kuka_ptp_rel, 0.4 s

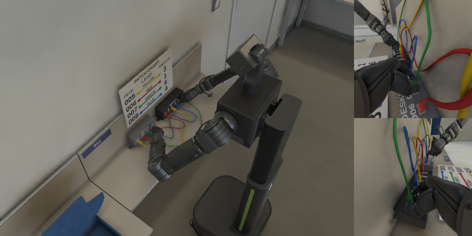R joints 45 49 -88 76 4 10 -5, 552 -218 42, 74 0 -67, 0 100 1, 13, tips 13 21 104, 13 57 105, 5 36 62, -8 34 55, -19 33 49. L joints 39 41 -83 84 -1 -5 -7, 530 115 38, 75 -1 -67, 1 100 0, 4, tips 12 -27 104, 13 -52 105, 5 -37 62, -8 -34 55, -18 -33 50. Torso joints 804. Base. Camera -285 932 1554, 39 -51 -77, -80 -59 -2

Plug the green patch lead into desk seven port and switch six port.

R: PTP_REL {A1 0.14, A2 -0.17, A3 -0.17, A4 -0.29, A5 0.01, A6 0.11, A7 0.12}
R: SET_ring({ring_x 0.0, ring_y -1.0, ring_z 0.9})
L: PTP_REL {A1 2.33, A2 -1.19, A3 -1.81, A4 -3.02, A5 1.17, A6 1.65, A7 0.54}
L: GRIP(0.0)
L: SET_thumb({thumb_x 0.3, thumb_y -0.6, thumb_z 0.1})
L: SET_index({index_x 1.2, index_y 6.7, index_z 0.3})
